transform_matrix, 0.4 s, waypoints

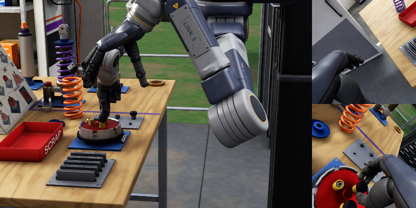R 465 -137 91, 0 -1 -100, 20 -98 1, 23, tips 12 27 124, 24 66 125, 6 65 125, -10 40 61, -21 40 55. L 305 369 328, 0 0 -100, -100 0 0, 96, tips 15 12 123, 21 -106 124, 4 -106 125, -13 -107 122, -28 -104 102. Base. Camera 61 1433 603, 14 -95 -29, -99 -15 -1
right matrix: 0.981 0.196 0.003 0.465 0.196 -0.981 -0.008 -0.137 0.002 0.008 -1.000 0.091; gripper: 0.023; thumb: 0.012 0.027 0.124; index: 0.024 0.066 0.125; middle: 0.006 0.065 0.125; ring: -0.010 0.040 0.061; little: -0.021 0.040 0.055
left matrix: 0.000 -1.000 -0.003 0.305 -1.000 0.000 -0.003 0.369 0.003 0.003 -1.000 0.328; gripper: 0.096; thumb: 0.015 0.012 0.123; index: 0.021 -0.106 0.124; middle: 0.004 -0.106 0.125; ring: -0.013 -0.107 0.122; little: -0.028 -0.104 0.102
base: 0.000 0.000 0.000

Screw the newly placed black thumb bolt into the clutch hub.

right matrix: 0.476 0.880 0.005 0.464 0.880 -0.476 -0.005 -0.137 -0.002 0.007 -1.000 0.091; gripper: 0.026; thumb: 0.012 0.026 0.124; index: 0.024 0.067 0.125; middle: 0.006 0.067 0.125; ring: -0.010 0.040 0.063; little: -0.021 0.040 0.057
left matrix: 0.000 -1.000 -0.002 0.305 -1.000 0.000 -0.002 0.369 0.002 0.002 -1.000 0.328
